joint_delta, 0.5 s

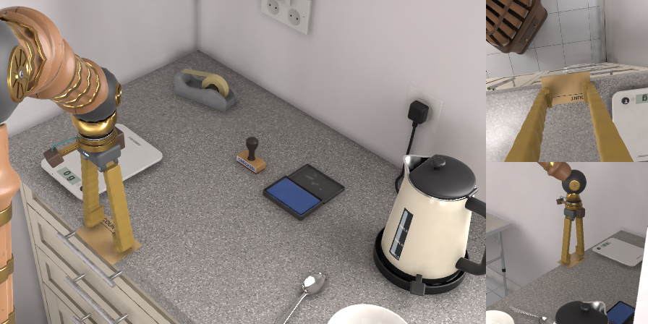R joints 3 18 113 0 48 42, 730 -38 938, 1 -1 -100, 70 71 0, 72. Camera -301 -272 1972, 77 -2 -64, 1 -100 3

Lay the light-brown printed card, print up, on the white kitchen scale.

R467472546444445574565
